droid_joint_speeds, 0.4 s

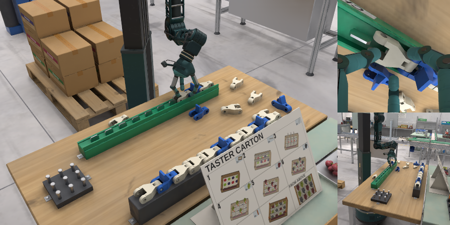R joints 63 -9 120 -39 -95 -117, 136 -266 86, -1 -2 -100, 71 70 -2, 50, tips 0 -31 152, 28 16 152, -32 19 153. Torso joints 811. Base. Camera 262 -1548 921, -12 80 -59, 99 13 -4

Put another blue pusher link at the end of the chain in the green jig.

[-0.10, 0.41, -0.24, -0.10, -0.41, 0.31, 0.69, 0.000, 0.000, 0.000, 0.000, 0.000, 0.000, 0.014, -0.008, 0.000, 0.000, 0.000, 0.000, 0.000]
